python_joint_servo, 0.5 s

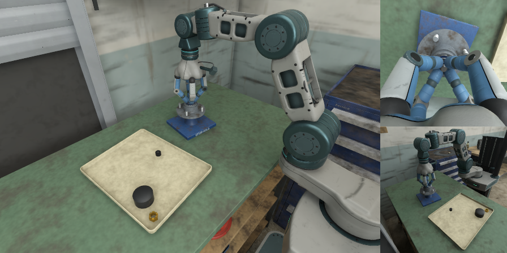R joints 10 -11 23 77 0 80 -49, 648 -15 126, 0 0 -100, 63 78 0, 10, tips 0 -14 155, 14 0 156, 0 15 155, -15 0 155. Torso joints 521. Base. Camera 156 502 525, 56 -58 -60, -73 -68 -2
arm.servo_j([0.166, -0.193, 0.403, 1.337, -0.007, 1.399, -0.852])
arm.gripper.move(0.010)
arm.move_thumb(0.000, -0.014, 0.155)
arm.move_index(0.014, 0.000, 0.156)
arm.move_middle(0.000, 0.015, 0.155)
arm.move_ring(-0.015, 0.000, 0.155)
torso.move(0.521)
base.move(0.000, 0.000, 0.000)

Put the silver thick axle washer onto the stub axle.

arm.servo_j([0.166, -0.193, 0.404, 1.335, -0.008, 1.402, -0.852])
arm.gripper.move(0.022)
arm.move_thumb(0.000, -0.020, 0.157)
arm.move_index(0.021, 0.000, 0.158)
arm.move_middle(0.000, 0.020, 0.158)
arm.move_ring(-0.021, 0.000, 0.158)
